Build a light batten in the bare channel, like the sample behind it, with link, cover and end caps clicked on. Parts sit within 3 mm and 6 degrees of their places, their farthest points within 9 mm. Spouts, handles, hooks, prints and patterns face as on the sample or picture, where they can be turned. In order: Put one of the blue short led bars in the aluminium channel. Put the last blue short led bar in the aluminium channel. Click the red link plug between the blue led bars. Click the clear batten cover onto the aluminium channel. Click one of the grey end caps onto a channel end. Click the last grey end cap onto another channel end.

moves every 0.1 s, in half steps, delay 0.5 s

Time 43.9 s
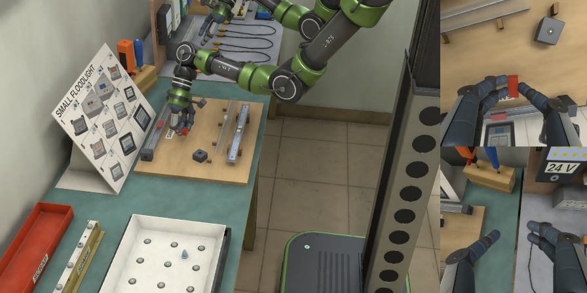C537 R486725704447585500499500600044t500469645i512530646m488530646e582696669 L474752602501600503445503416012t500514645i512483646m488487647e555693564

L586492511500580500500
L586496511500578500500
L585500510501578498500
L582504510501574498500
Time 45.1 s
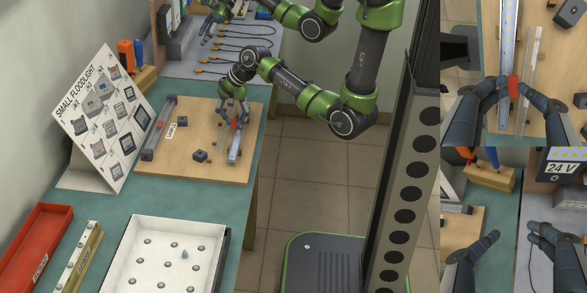C537 R486725704447585500499500600044t500469645i512530646m488530646e582696669 L513750608503600499403504525012t500514645i512483646m488487647e588702541

L501500498
L501502498
L500506497500500503500
L498508496
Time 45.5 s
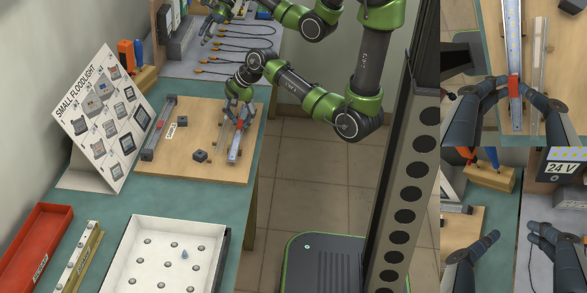C537 R486725704447585500500500600044t500469645i512530646m488530646e582696669 L516751608504600499405504532012t500514645i512483646m488487647e589702539

L498510496
L498510496499500502500
L500508497
L501506498
hold
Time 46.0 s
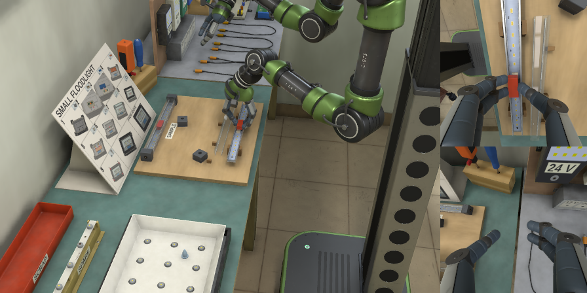C537 R486725704447585500500500600044t500469645i512530646m488530646e582696669 L516752608503600499405503532012t500514645i512483646m488487647e589702539

L501502498
hold
hold
Lt500494498i500505499m500506498
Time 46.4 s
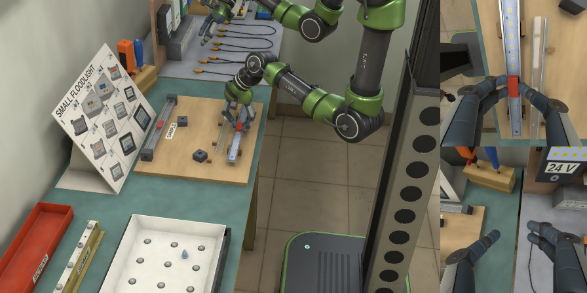C537 R486725704447585500500500600044t500469645i512530646m488530646e582696669 L515753608503600498405503532012t500514645i512483646m488487647e589702539

Lt500501500i500501500m500501500
Lt500502500i500499500m500499500
Lt500503500i500497500m500497500
Lt500503500i500496500m500496500
Lt500504500i500496500
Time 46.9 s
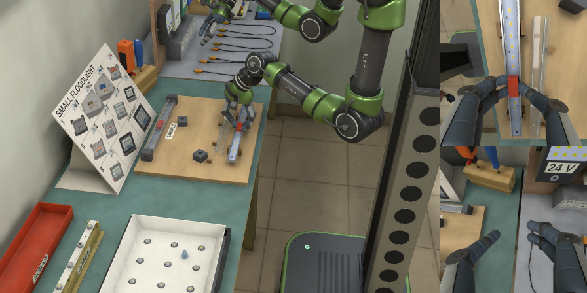C537 R486725704447585500500500600044t500469645i512530646m488530646e582696669 L515753608503600498405503532012t500514645i512483646m488487647e589702539

Li500498500m500495500
Lt500503500i500501500
Lm500498499
hold
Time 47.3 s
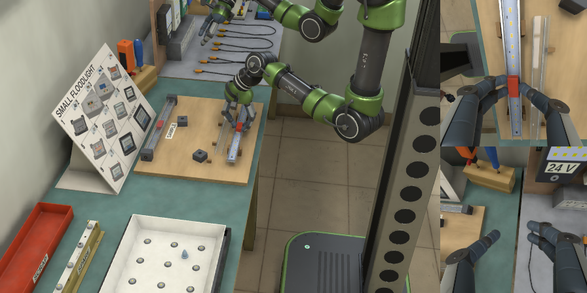C537 R486725704447585500500500600044t500469645i512530646m488530646e582696669 L515754608503600498405503532017t500517645i512481646m488484647e589703539

hold
L501498498
L501494498
L501486498
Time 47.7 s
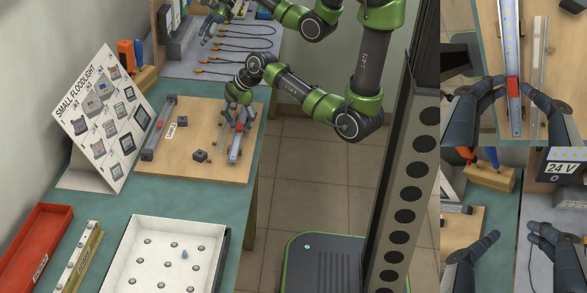C537 R486725704447585500500500600044t500469645i512530646m488530646e582696669 L515754608503600498405503532024t500521645i512479646m488480647e589702539

L496480499502496504500
L489478501502488507500
L482484503504482508500
L478492505504478508500
L479502503502480507500
L486510501
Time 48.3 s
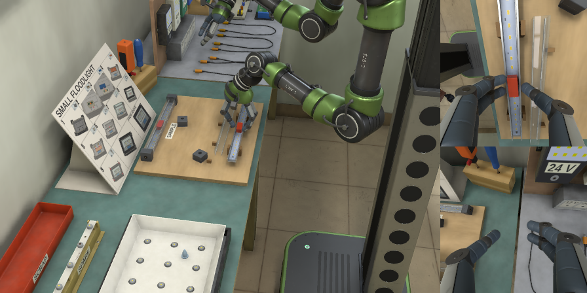C537 R486725704447585500500500600044t500469645i512530646m488530646e582696669 L515753608503600498405503532024t500521645i512480646m488480646e589702539

L494516501502492504500
L498518499
L503522497i500499501m500499501
L501524496500500500500
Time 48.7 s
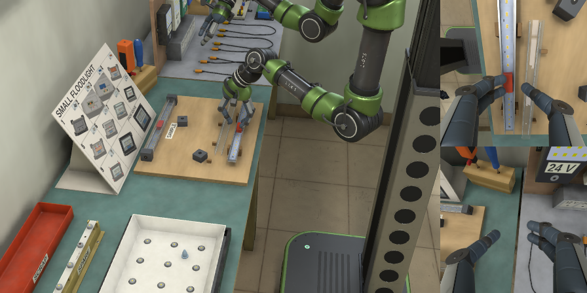C537 R486725704447585500500500600044t500469645i512530646m488530646e582696669 L512750608498600500403498523024t500521645i512480646m488480646e588702541

Li500497502m500497502
L500524497
Li500496503m500496503
Li500495503
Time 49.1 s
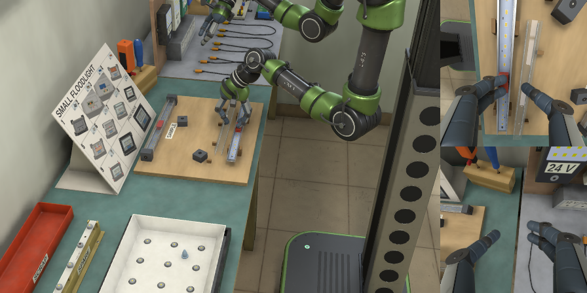C537 R487725704447585500500500600044t500469645i512530646m488530646e582696669 L511751609497600501402496518023t500521645i512481645m488481645e587702541

Lm500496504
Li500495504m500495504
hold
L501518496i500495504m500495504
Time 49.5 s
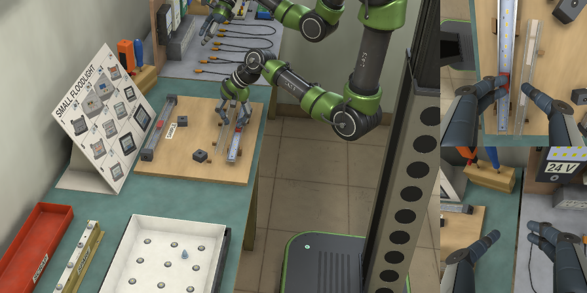C537 R487725704447585500499500600044t500469645i512530646m488530646e582696669 L511752609497600501402497518023t500521645i512481645m488481645e587702541

L503512497t500505500i500489503m500490503
L501502498t500507500i500486503m500486503
L503492503i500485502m500485502
L505480512i500485502m500485502
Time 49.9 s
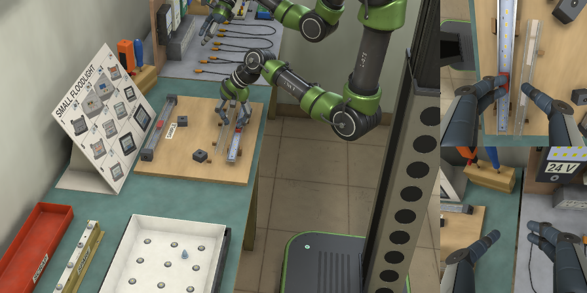C537 R487725704447585500499500600044t500469645i512530646m488530646e582696669 L511751609497600501402497519023t500521645i512481646m488481646e587702541

L507470529i500489501
L505466553500500500500i500499499m500499499
L505472576500500497500i500506498m500506498
L503482598i500508498m500508498
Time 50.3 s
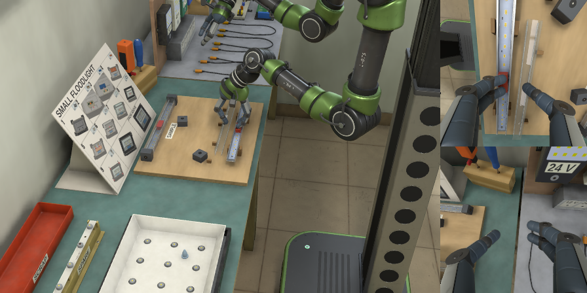C537 R486725704447585500500500600044t500469645i512530646m488530646e582696669 L510751609497600501402497518033t500526645i512476647m488476647e587703542

L502490611499500494500
L504498618
L505504620499498494500
L507512617499498494500
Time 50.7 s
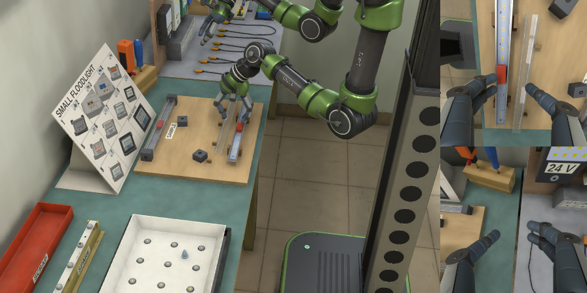C537 R487725704447585500500500600044t500469645i512530646m488530646e582696669 L511747615497600501402497518045t500528645i512466648m488466648e583702546

L505516610
L505522595501500496500
L503524575
L504522552
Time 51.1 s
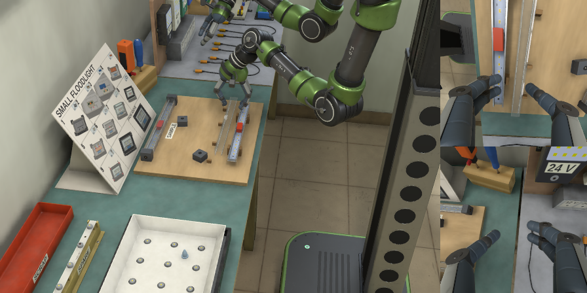C537 R486725704447585500500500600044t500469645i512530646m488530646e582696669 L511746633500600500402500518039t500528645i512472647m488472647e575699560

L503516531
L503508515500500500500
hold
hold
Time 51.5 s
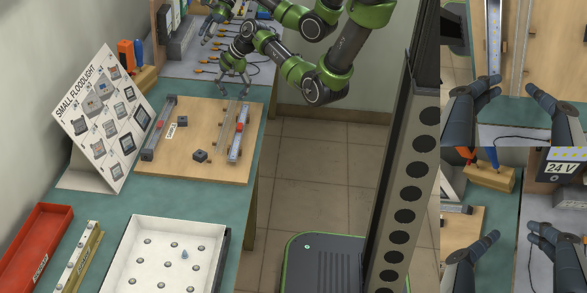C537 R486725704447585500500500600044t500469645i512530646m488530646e582696669 L512749650503600499402503517039t500528645i512472647m488473647e570694574

hold
hold
L501504498
L501512498
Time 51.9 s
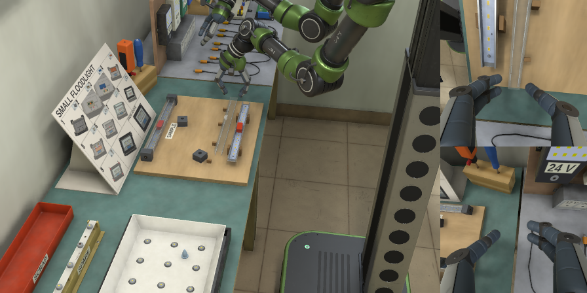C537 R486725704447585500500500600044t500469645i512530646m488530646e582696669 L512751656503600499402503518039t500528645i512473647m488473647e569692577

L501524498
L500536500
L500540497
L500540497
L501530498
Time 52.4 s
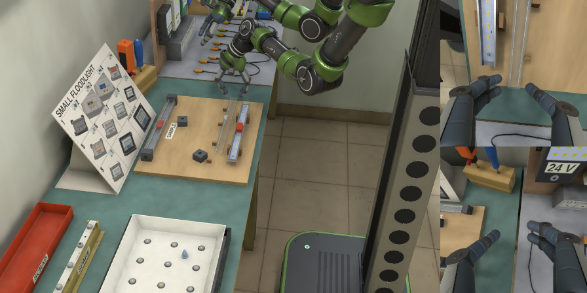C537 R486725704447585500500500600044t500469645i512530646m488530646e582696669 L512752656503600499402503517039t500528645i512473647m488473647e569692578

L501520498
L501510498
hold
hold
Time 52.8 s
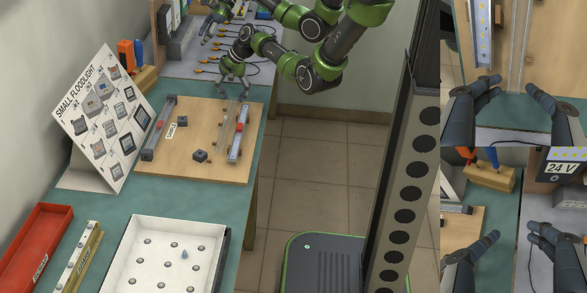C537 R486725704447585500500500600044t500469645i512530646m488530646e582696669 L512758657503600499402503517039t500528645i512473647m488473647e568691578

hold
Lt500495500i500505500m500505500
hold
Li500505500m500505500
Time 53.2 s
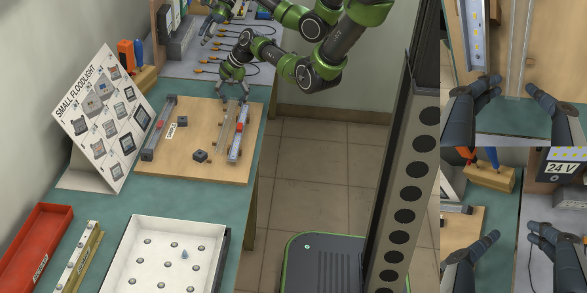C537 R486725704447585500500500600044t500469645i512530646m488530646e582696669 L512761657503600499402503517039t500528645i512473647m488473647e568691579

Lt500495500i500505500m500505500
Lt500496500i500505500m500505500
Lt500495500i500505500m500505500
Lt500501500i500502500m500501500
Lt500489496i500508497m500509497
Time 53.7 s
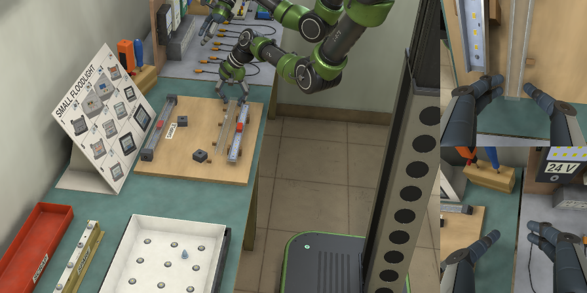C537 R486725704447585500500500600044t500469645i512530646m488530646e582696669 L512761657503600499402503517030t500524645i512477647m488477647e568691579

Lt500477489i500517493m500518493
Lt500468483i500524489m500524489
Lt500470484m500524489
Lt500471485i500524489m500525489
Lt500472486
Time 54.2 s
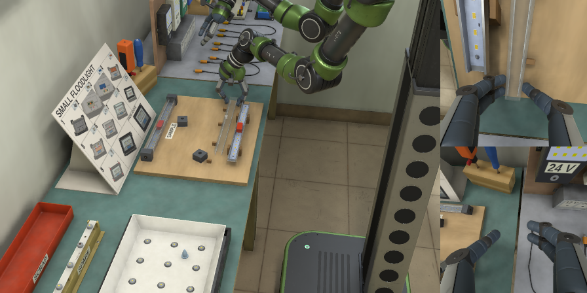C537 R486725704447585500500500600044t500469645i512530646m488530646e582696669 L512761657503600499402503517023t500521645i512481646m488481647e568691579

hold
hold
L501492498
L501484498
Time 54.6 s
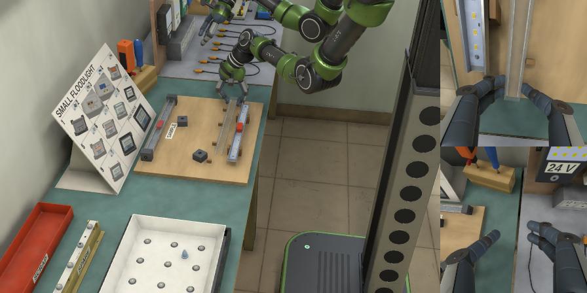C537 R486725704447585500500500600044t500469645i512530646m488530646e582696669 L512761657503600499402503518020t500518644i512481646m488481646e568691579

L501470498
L503458497
L503456497
L503462497
L503474497
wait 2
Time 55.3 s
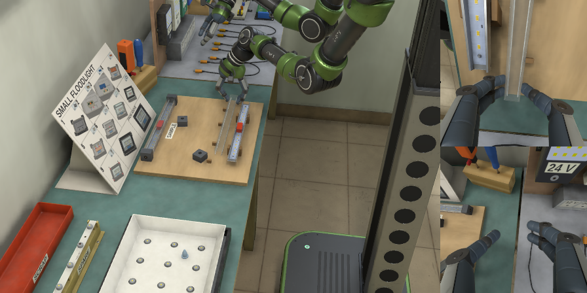C537 R486725704447585500500500600044t500469645i512530646m488530646e582696669 L512758657503600499402503517020t500518644i512481646m488481646e568691578

hold
L501498498
hold
L496496499
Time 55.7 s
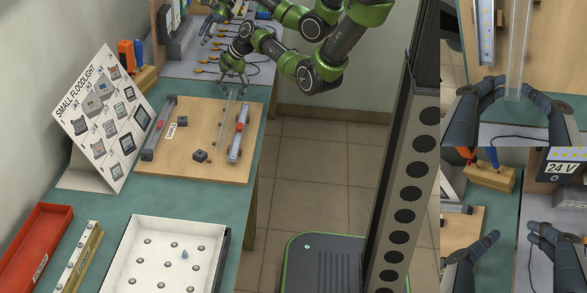C537 R486725704447585500500500600044t500469645i512530646m488530646e582696669 L512753657503600499402503517020t500518644i512481646m488481646e568692578

L484492500
L465488505
L441486509
L422490513
L413500511
L421514511
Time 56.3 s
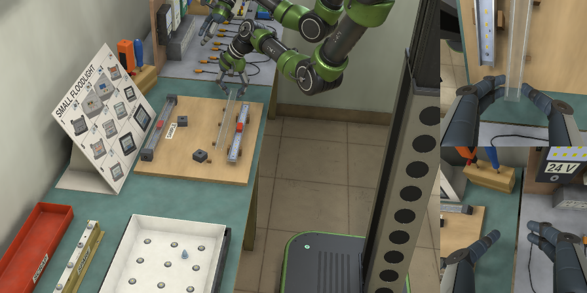C537 R486725704447585500500500600044t500469645i512530646m488530646e582696669 L511753657503600499402503518020t500518644i512481646m488481646e568691578

L442532507
L466542503
L484544500
L496536499t500473487i500525489m500525489
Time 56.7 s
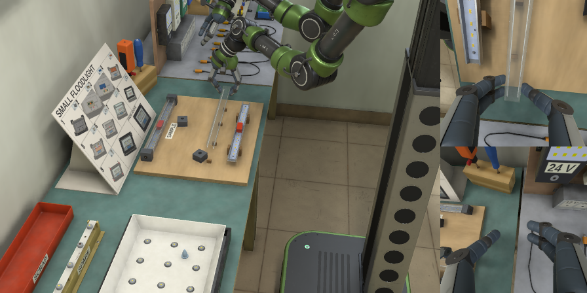C537 R486725704447585500500500600044t500469645i512530646m488530646e582696669 L502751659503600499402503518020t500518644i512481646m488481646e561687583

L500524497
L501512498
hold
L503502497
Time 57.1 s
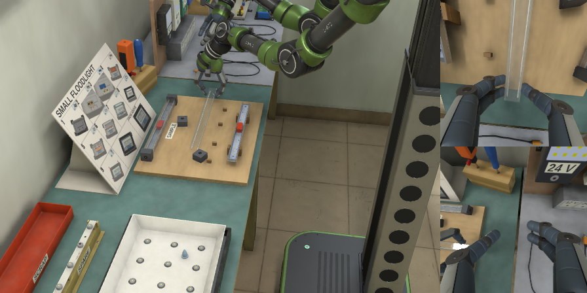C537 R486725704447585500500500600044t500469645i512530646m488530646e582696669 L492757660504600499402504518020t500518644i512481646m488481646e556682588

hold
hold
hold
Lt500479491i500519492m500520492
